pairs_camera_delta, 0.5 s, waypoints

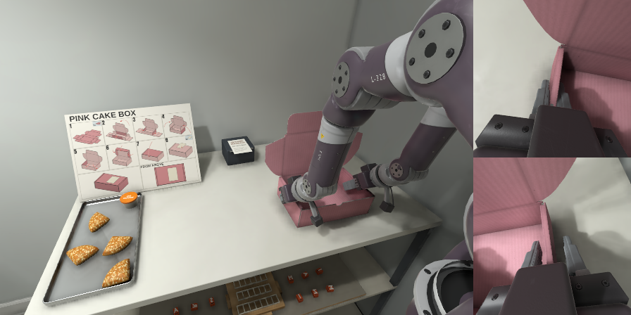R 401 95 808, -16 29 94, 97 -13 20, 40. L 163 130 772, -16 30 94, 97 -13 21, 13. Base. Camera 1418, -1 -85 -53

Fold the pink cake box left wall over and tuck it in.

R: position x=+0 y=+0 z=+1 rotation rx=-0.1 ry=+0.0 rz=-0.1 | L: position x=+0 y=+12 z=+6 rotation rx=+0.8 ry=-0.2 rz=+0.4 grip=-4 | base forward=+0 left=+0 turn_left=+0.0
